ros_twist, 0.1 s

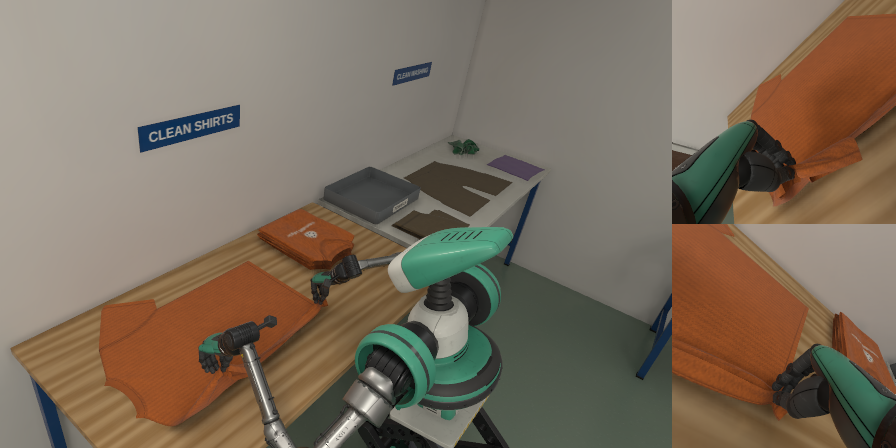R 518 -74 860, 0 0 -100, 100 0 0, 0, tips 15 39 125, 23 51 126, 5 52 126, -13 47 121, -28 49 109. L 454 408 956, -1 1 -100, -99 10 1, 0, tips 15 -40 125, 23 -51 126, 4 -51 126, -12 -47 122, -28 -49 109. Base. Camera -260 989 1964, 49 -70 -51, -77 -63 11

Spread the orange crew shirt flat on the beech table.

right_twist: {linear: {x: 0.023, y: 0.004, z: 0.021}, angular: {x: 0.00, y: 0.00, z: 0.00}}
right_gripper: {position: 0.000}
right_thumb: {thumb_x: 0.000, thumb_y: 0.000, thumb_z: 0.000}
right_index: {index_x: 0.000, index_y: 0.000, index_z: 0.000}
right_middle: {middle_x: 0.000, middle_y: 0.000, middle_z: 0.000}
right_ring: {ring_x: 0.000, ring_y: 0.000, ring_z: 0.000}
right_little: {little_x: 0.000, little_y: 0.000, little_z: 0.000}
left_twist: {linear: {x: 0.103, y: 0.011, z: 0.042}, angular: {x: -0.05, y: 0.03, z: 0.06}}
left_gripper: {position: 0.000}
left_thumb: {thumb_x: 0.000, thumb_y: 0.000, thumb_z: 0.000}
left_index: {index_x: 0.000, index_y: 0.000, index_z: 0.000}
left_middle: {middle_x: 0.000, middle_y: 0.000, middle_z: 0.000}
left_ring: {ring_x: 0.000, ring_y: 0.000, ring_z: 0.000}
left_little: {little_x: 0.000, little_y: 0.000, little_z: 0.000}
cmd_vel: {linear: {x: 0.000, y: 0.000}, angular: {z: 0.00}}
